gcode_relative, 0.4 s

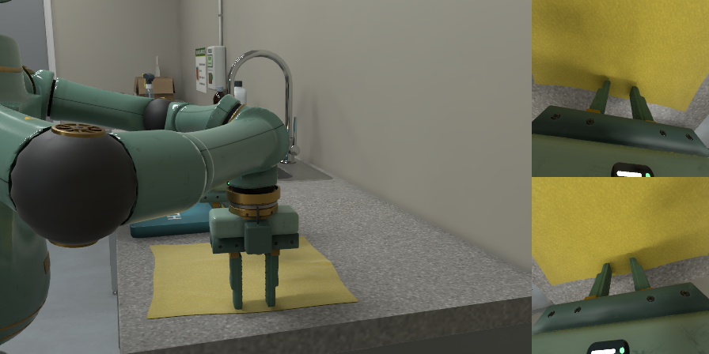R 446 -288 924, 1 0 -100, 100 -10 1, 33. L 466 -46 925, -1 0 -100, -100 9 1, 36. Base. Camera 279 -926 1231, 27 94 -21, 96 -28 0

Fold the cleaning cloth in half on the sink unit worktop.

T1 G91 G1 X0.1 Y0.4 Z-5.0 A-0.1 B0.2 C-0.2 S13.8
T2 G91 G1 X0.2 Y0.0 Z-5.3 A0.0 B0.0 C0.0 S12.5
